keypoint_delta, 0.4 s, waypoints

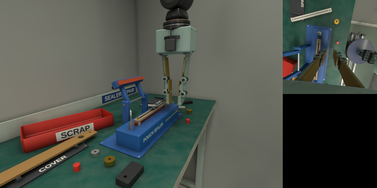R 122 148 552, 0 100 1, 85 0 -53, 31. Camera 257, -1 23 97, 100 3 0

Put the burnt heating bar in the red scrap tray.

R421507480498500498498500498
